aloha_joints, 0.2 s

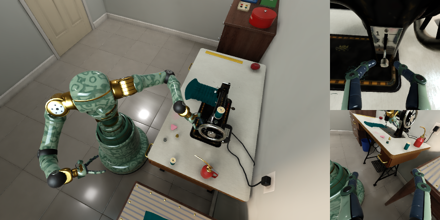R joints 39 36 -18 111 109 -83 22, 372 -63 863, -13 92 -36, 93 24 27, 83, tips 0 -50 96, 0 49 97. L joints -38 68 50 123 -149 72 -26, 358 486 841, 56 56 -60, 71 -71 0, 28, tips 0 20 96, 0 -19 97. Torso joints 225. Camera 680 128 1650, -51 22 -83, 37 93 2
[-0.662, 1.178, 0.869, 2.143, -2.609, 1.251, -0.447, 0.34, 0.000, 0.020, 0.096, 0.000, -0.019, 0.097, 0.682, 0.628, -0.308, 1.940, 1.899, -1.454, 0.385, 1.00, 0.000, -0.050, 0.096, 0.000, 0.049, 0.097, 0.225]

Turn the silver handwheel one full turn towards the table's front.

[-0.663, 1.160, 0.900, 2.184, -2.591, 1.291, -0.460, 0.34, 0.000, 0.020, 0.096, 0.000, -0.019, 0.097, 0.682, 0.628, -0.308, 1.940, 1.899, -1.454, 0.385, 1.00, 0.000, -0.049, 0.096, 0.000, 0.049, 0.097, 0.225]
